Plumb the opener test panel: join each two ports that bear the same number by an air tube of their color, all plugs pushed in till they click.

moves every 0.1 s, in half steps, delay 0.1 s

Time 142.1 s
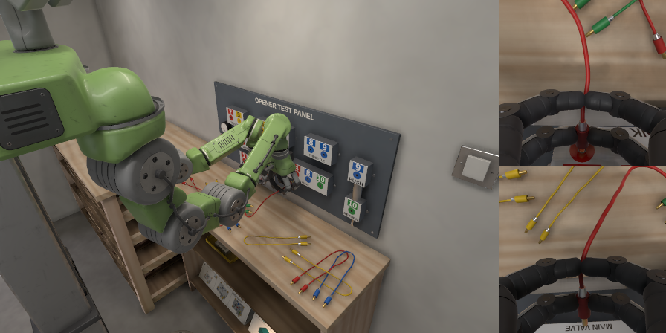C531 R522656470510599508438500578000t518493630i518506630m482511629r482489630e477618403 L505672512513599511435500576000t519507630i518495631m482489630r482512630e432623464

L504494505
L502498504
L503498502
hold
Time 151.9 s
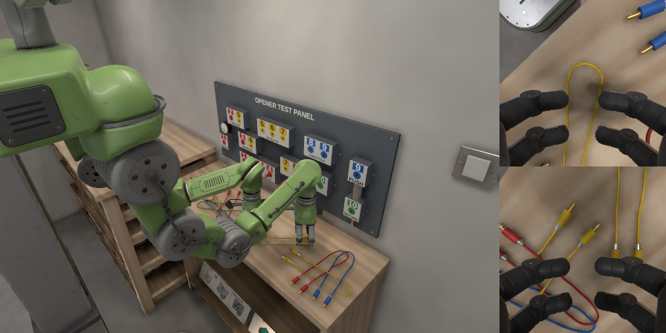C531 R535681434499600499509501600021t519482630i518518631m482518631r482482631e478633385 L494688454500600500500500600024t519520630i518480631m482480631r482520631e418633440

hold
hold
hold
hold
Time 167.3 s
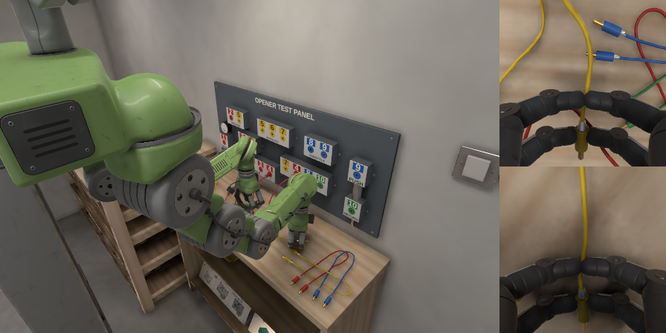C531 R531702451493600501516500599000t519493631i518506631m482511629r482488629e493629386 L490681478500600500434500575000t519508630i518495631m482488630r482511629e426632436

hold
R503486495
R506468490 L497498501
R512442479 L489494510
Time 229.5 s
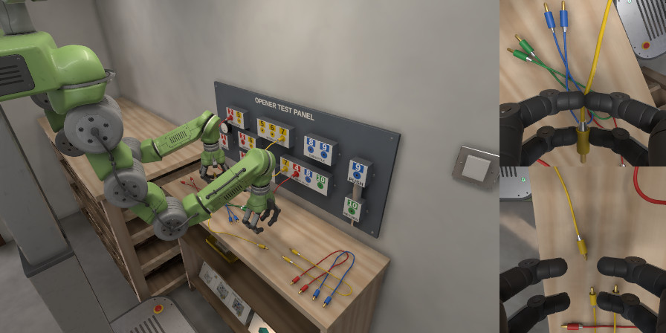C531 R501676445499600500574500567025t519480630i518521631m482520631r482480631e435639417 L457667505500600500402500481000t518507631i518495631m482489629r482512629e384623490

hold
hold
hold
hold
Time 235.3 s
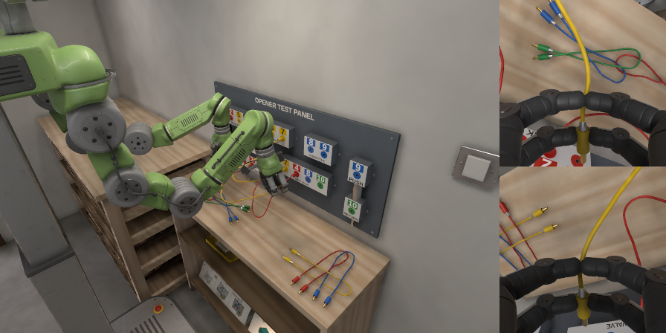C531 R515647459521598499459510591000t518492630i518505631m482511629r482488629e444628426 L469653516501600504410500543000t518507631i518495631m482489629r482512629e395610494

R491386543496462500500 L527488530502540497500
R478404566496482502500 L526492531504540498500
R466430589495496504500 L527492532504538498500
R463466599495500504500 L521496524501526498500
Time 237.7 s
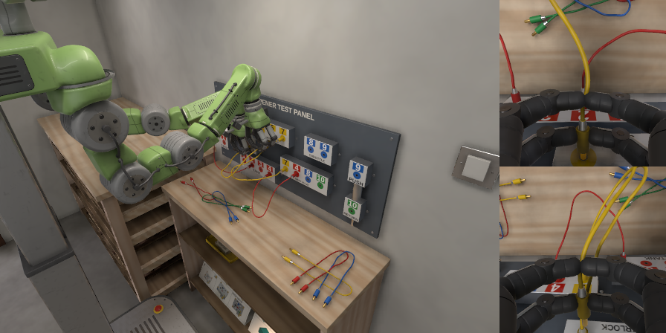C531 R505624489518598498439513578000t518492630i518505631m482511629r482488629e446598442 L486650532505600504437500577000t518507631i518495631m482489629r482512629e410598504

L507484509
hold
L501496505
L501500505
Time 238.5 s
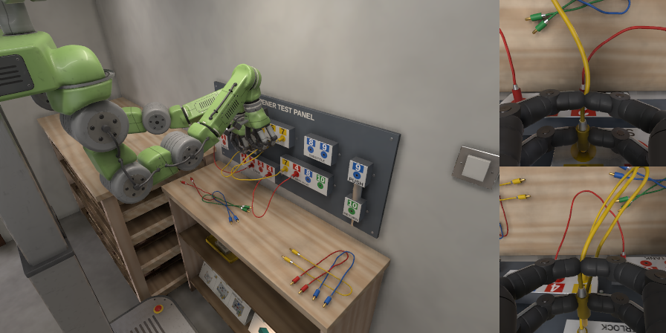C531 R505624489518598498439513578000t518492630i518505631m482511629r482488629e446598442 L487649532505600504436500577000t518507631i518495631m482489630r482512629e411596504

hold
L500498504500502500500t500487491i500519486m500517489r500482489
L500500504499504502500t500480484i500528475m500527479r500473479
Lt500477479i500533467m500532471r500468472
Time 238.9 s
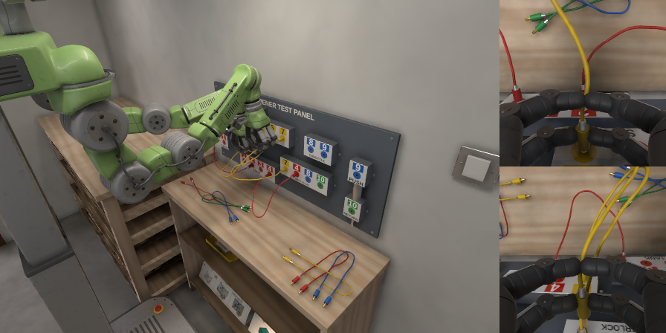C531 R505624489518598498439513578000t518492630i518505631m482511629r482488629e446598442 L487649532505600504437500578000t518507630i518495630m482489629r482512629e411596504

hold
L505494508t501477480m500531472
L510492511t501477481m500531473
L512490514i500532469r500468473
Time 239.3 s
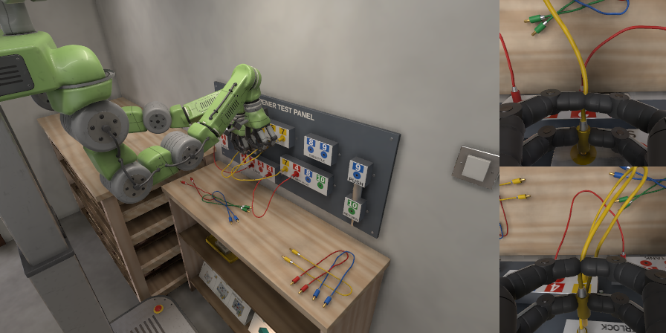C531 R505624489518598498439513578000t518492630i518505631m482511629r482488629e446598442 L487649532504600503438500578000t518506629i518496629m482490629r482512629e412596505

L516490516t500479482
L518490517
L516490516
L512490514
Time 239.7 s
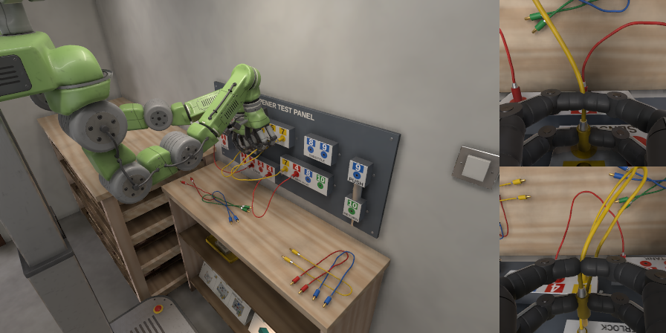C531 R505624489518598498439513578000t518492630i518505631m482511629r482488629e446598443 L488649533504600503437500578000t518505629i518496629m482491629r482512629e414594506

hold
hold
hold
L503494506i500532469
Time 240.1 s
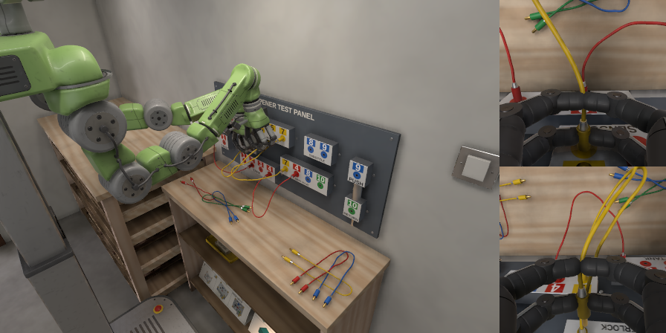C531 R505624489518598498439513578000t518492630i518505631m482511629r482488629e446598443 L488649533504600503437500578000t518505629i518496629m482491629r482512629e414593506

L497498501t500486488i500524480m500524482r500474482
L496500500t500501497i500504495m500507495r500491495
L496496500t500512502i500488501m500493501r500504501
L495488497t500513502i500485502m500491502r500506502
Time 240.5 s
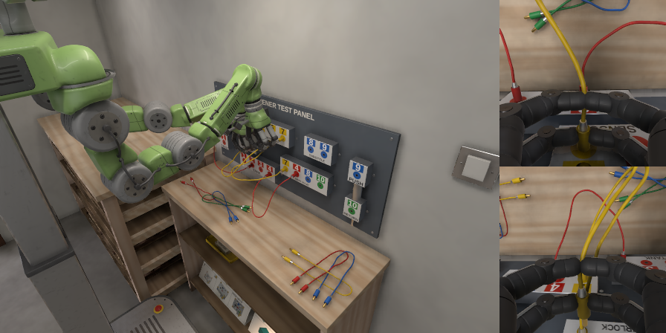C531 R506624489517598498439513578000t518492630i518505631m482511629r482488629e447598443 L488649533505600504437500578000t518507629i518496628m482489629r482512629e412595505

L491474492t500512502i500484502m500491502r500507502
L472456477t500505500i500491501m500495501r500505501
R494498499 L453450461t500500499i500498500m500499500r500502500
R484498504 L435474445499498502500t500498500
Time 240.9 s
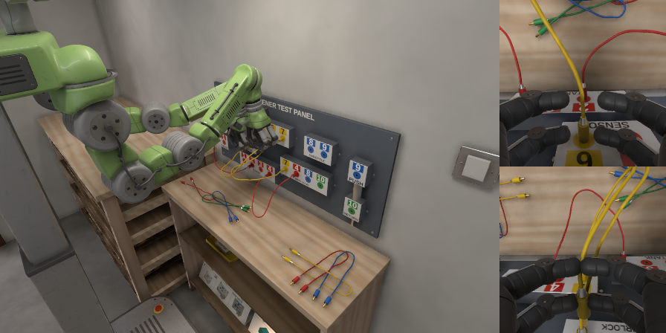C531 R506625490517598498439513578000t518492630i518505631m482511629r482488629e446598442 L484642530505600504438500578024t518520631i518480631m482481631r482519631e410595504

R472498516 L423508434498498503500i500502500m500501500r500499500
R467504541 L422534431497496505500
R470510559 L426548433496496507500
R489510554 L433554440494496506500
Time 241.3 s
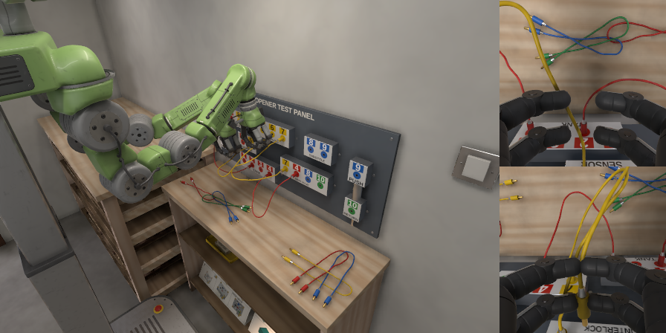C531 R500625495517598498439513578000t518492630i518505631m482511629r482488629e444599444 L469645516504600503436500577020t519518631i518482630m482482630r482518631e397603496

R509506536 L443552448494496506500e449532477
R511502516 L459538459497496505500
L472522472498498503500
L485510486
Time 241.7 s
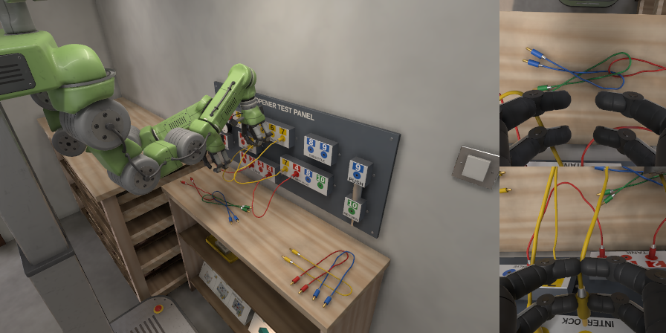C531 R502627502517598497439513578000t518492630i518505631m482511629r482488629e446599450 L459654507501600500434500575020t519518631i518482630m482482630r482518631e386611490

hold
hold
hold
Re493462491
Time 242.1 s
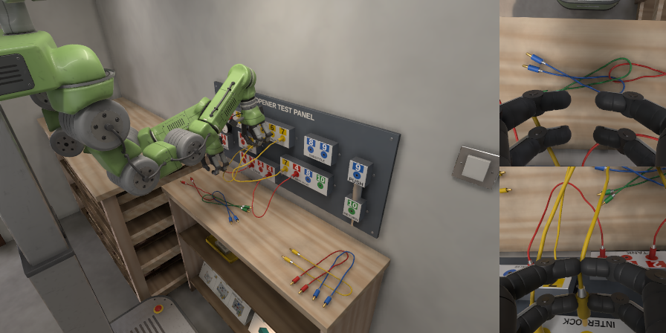C531 R501627502517598498439513578000t518492630i518505631m482511629r482488629e446599450 L457655506500600500434500575020t519518631i518482630m482482630r482518631e384612490

hold
hold
R508496507500502500500
R519496516e521486519
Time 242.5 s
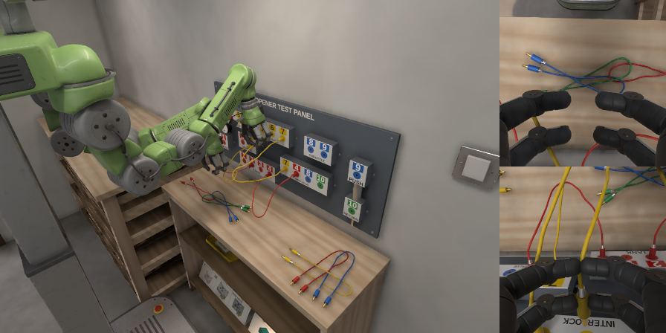C531 R502627502517598498439513578000t518492630i518505631m482511629r482488629e446599450 L457655506500600500434500575020t519518631i518482630m482482631r482518631e384612490

R521496519e519484518
R516498516e515486514
R512496512e512490512 L498498499
R508496507e511492509
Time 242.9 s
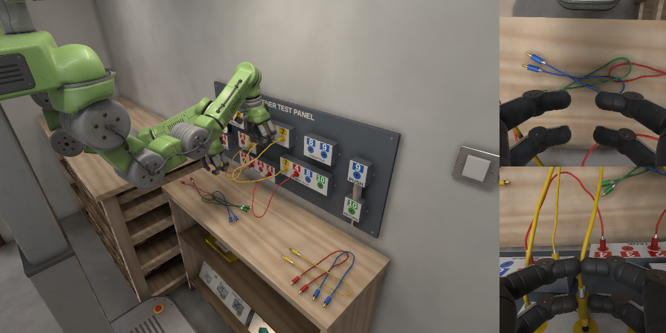C531 R506627506517599497439513578000t518492630i518505631m482511629r482488629e450596454 L458655506500600500434500575020t519518631i518482630m482482630r482518631e384612490

R504498505e508494507
R502498504e507492504
R504494505e505486503 Le502500501
R504490505
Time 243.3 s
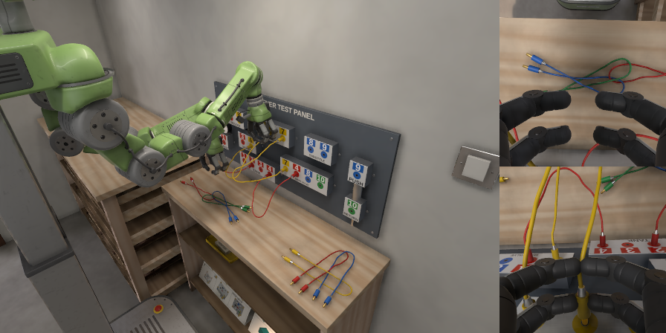C531 R507626507517598498439513578000t519492630i518505631m482511629r482488629e451595455 L457655505500600500434500575020t519518631i518482630m482482631r482518631e384612490

R504486505
R503486506
R501486505
R502492504
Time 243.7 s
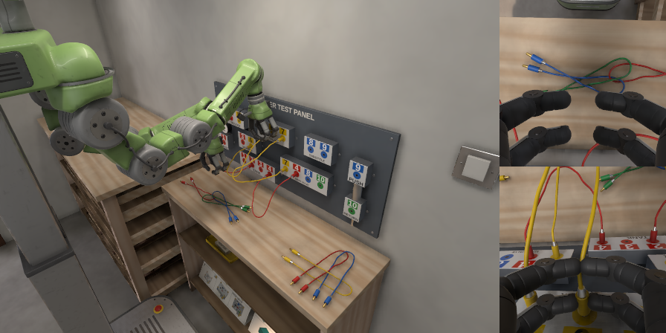C531 R508624508517599497439513578000t519492630i518505631m482511630r482488630e451592455 L457655506500600500434500575020t519518631i518482630m482482631r482518631e384612490

R503498502
R503500502
Rm500485491
hold
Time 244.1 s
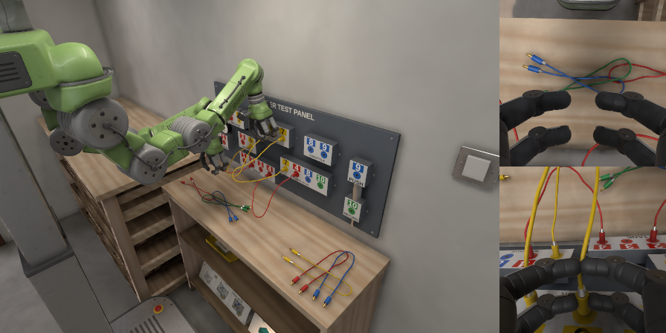C531 R508625508517598498439513578000t519492630i518505631m482511630r482488630e452592456 L457655505500600500434500575020t519518631i518482630m482482631r482518631e384612490

hold
R502504501506496494500t500516488i500476481m500477483r500523484
R501506498509494489500t500523480i500468468m500468471r500532472
R501504498i500467467r500533471
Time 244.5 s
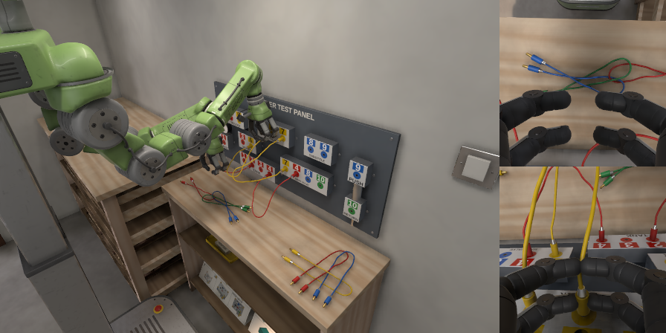C531 R508625508520598501438512578000t518493630i518505630m482511630r482489630e451594455 L457655506500600500434500575020t519518631i518482630m482482631r482518631e384612490

R502500501t500523480m500467470
R504496505
R508492510
R513492513i500467467
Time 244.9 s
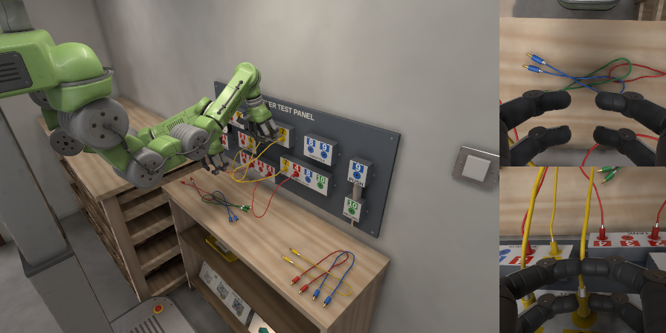C531 R509626508522598502438512577000t519494630i518505630m482511630r482489629e450597454 L457655505500600500434500575020t519518631i518482630m482482630r482518631e384612490

R515490514501500498500
R513490513
R514490511
R514490511
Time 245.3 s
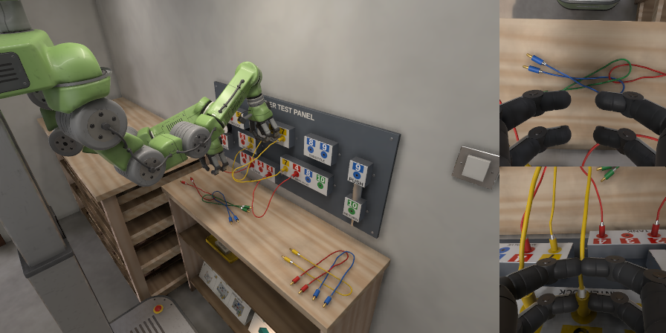C531 R510626509521598502438512578000t519494630i518505630m482511630r482489629e451596455 L457655505500600500434500575020t519518631i518482630m482482631r482518631e385612490

hold
hold
hold
R504494505t500520483i500470472m500470474r500530475 L497504505499502502500t500506500i500494500m500494500r500506500
R498498499t500509492i500484487m500482488r500518488 L490508508499508502500t500512501i500489500m500489500r500511500
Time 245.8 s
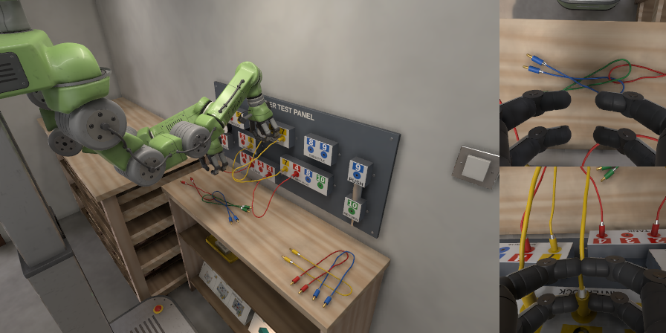C531 R510626509522598502438512577000t519494630i518505630m482511630r482489629e451596455 L457655505500600500434500575020t519518631i518482630m482482631r482518631e385612490

R497498498t500494500i500505498m500500498r500500499 L483508513500514500500t500515503i500484504m500484504r500516504
R497496498t500489501i500513501m500507501r500493502 L476508514500520500500t500514508i500482512m500482512r500518512
R492486498t500488501i500516501m500508501r500492501 L466512515500532500500t500517514i500481515m500481515r500519515
R483474493t500490501i500514501m500508501r500492501 L461514519500542500500t500515512i500485511m500485511r500515511
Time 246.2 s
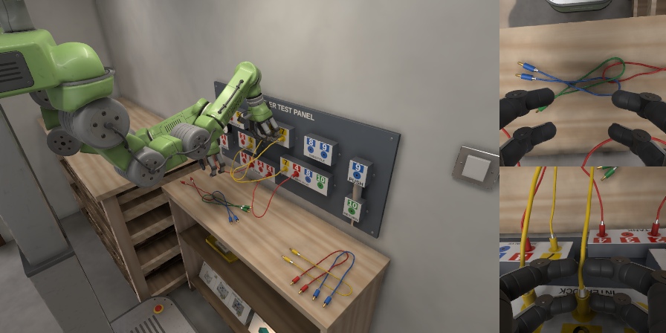C531 R510625509522597502438512577009t519486630i518511630m482514630r482486630e450597454 L453657508500600499444500583056t519535637i518463638m482463639r482537639e381613490

R464456479t500497500i500505500m500504500r500497500 L456518523500550500500
R451446457t500501500i500500501m500501500 L455520525500554500500
R466464424i500498500m500499500r500501500 L455522525500556500500
R496488396i500498500r500501500 L457524526501556498500
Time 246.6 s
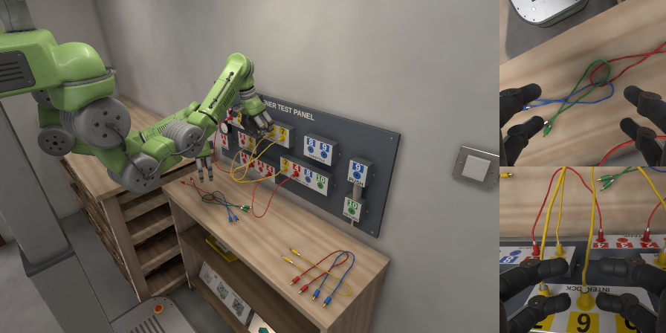C531 R502616503523597503438512577023t519481630i518520631m482519630r482481630e446593450 L444661514500600499479501598080t519548647i518452646m482452646r482548647e373614490

R528508386m500499500 L460528528503556499500
R546520390499504502500 L465530528502556501500
R542538397498516503500 L467530529502558501500
R527556407497534505500 L465530528500558500500
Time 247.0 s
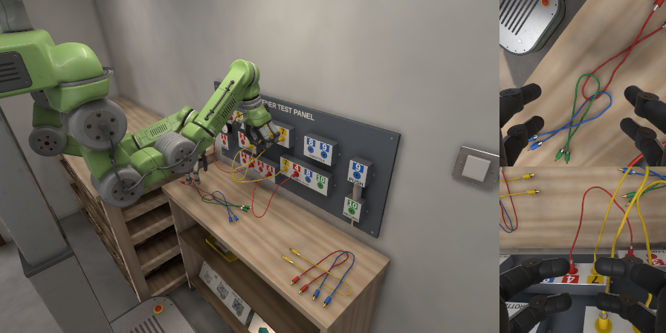C531 R509619479522597503440512579020t519482630i518518630m482518630r482482630e444596436 L436668520500600500522500598080t519548646i518452646m482452646r482548647e366616490

R506576422498554508500 L465530528500556500500
R487590439501568510500 L465532528500556500500
R473598452503574511500 L466534526502558501500
R466600459503576511500 L471532525502556501500
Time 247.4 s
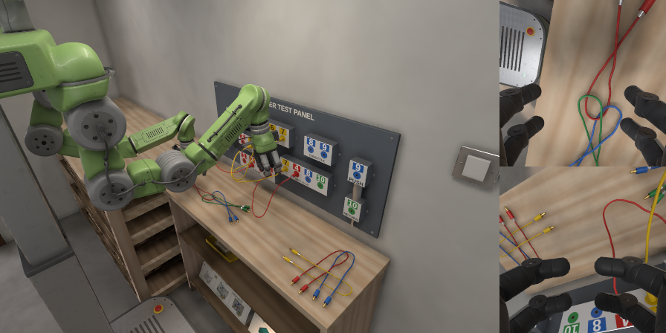C531 R509636463515599495477508597020t519482630i518518630m482518630r482482630e443607429 L429675526500600499561501579080t519548646i518452646m482452646r482548647e361617490

R459600467504576509500 L472532523500556500500
R452600472507576509500 L475532522501554498500e488498500
R446596473508576507500 L476532521501552498500
R443594475509574505500 L477528519500546500500
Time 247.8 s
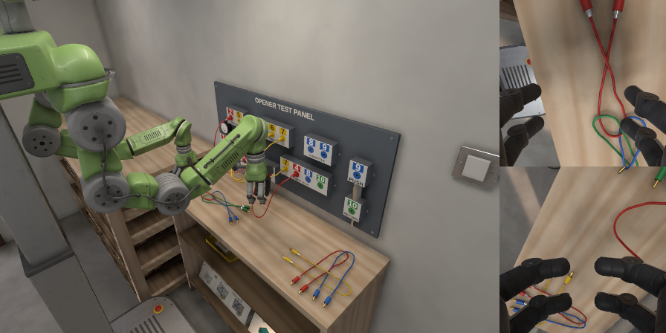C531 R501656457506600494526505596020t519482630i518518630m482518630r482482630e437622423 L424681531500600500585500552080t519548646i518452646m482452646r482548647e359617490

R443584478509566505500 L482522515500536500500
R447576480507556504500 L485518510502526501500
R461556484505536503500 L489514507503516499500
R474534489502516501500 L490510506501510498500
